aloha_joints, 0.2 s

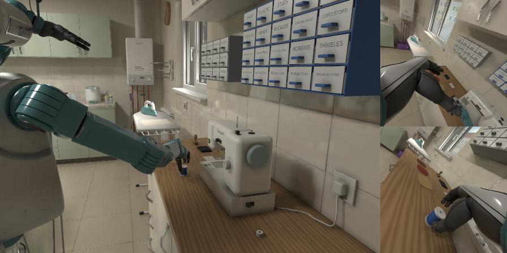R joints 56 26 -57 55 37 -23 21, 702 -219 49, 36 9 -93, 90 22 37, 55, tips 15 12 124, 21 81 125, 4 82 125. L joints 131 38 -63 122 -99 90 -35, 381 43 601, 40 -79 -47, -87 -49 9, 96, tips 15 12 123, 21 -106 124, 4 -106 125. Torso joints 372. Camera -305 -847 503, 84 50 -21, 51 -86 0
[2.290, 0.657, -1.101, 2.132, -1.726, 1.566, -0.614, 1.00, 0.015, 0.012, 0.123, 0.021, -0.106, 0.124, 0.004, -0.106, 0.125, 0.985, 0.462, -1.001, 0.968, 0.654, -0.408, 0.358, 0.57, 0.015, 0.012, 0.124, 0.021, 0.081, 0.125, 0.004, 0.082, 0.125, 0.372]

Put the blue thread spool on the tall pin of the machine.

[2.290, 0.657, -1.101, 2.132, -1.726, 1.566, -0.614, 1.00, 0.015, 0.012, 0.123, 0.021, -0.106, 0.124, 0.004, -0.106, 0.125, 0.975, 0.443, -1.006, 0.923, 0.657, -0.369, 0.345, 0.57, 0.015, 0.012, 0.124, 0.021, 0.081, 0.125, 0.004, 0.082, 0.125, 0.372]
